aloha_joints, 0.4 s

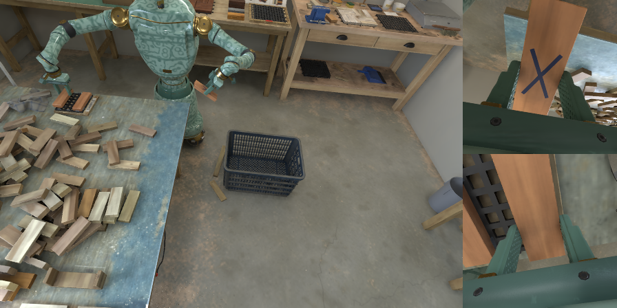R joints 53 77 -42 90 113 -106 43, 475 -527 794, 0 -1 -100, -2 -100 1, 46. L joints 61 64 -32 104 144 -112 162, 489 289 919, -1 -59 -81, 100 0 -1, 46. Torso joints 202. Base. Camera 1624 370 1788, -62 6 -78, -2 100 10
[1.065, 1.117, -0.551, 1.819, 2.517, -1.959, 2.819, 0.42, 0.933, 1.337, -0.734, 1.566, 1.965, -1.844, 0.751, 0.42, 0.202, 0.000, 0.000, 0.000]

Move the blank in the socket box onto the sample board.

[1.066, 1.117, -0.552, 1.819, 2.519, -1.960, 2.820, 0.33, 0.919, 1.342, -0.734, 1.572, 1.957, -1.823, 0.744, 0.33, 0.202, 0.000, 0.000, 0.000]
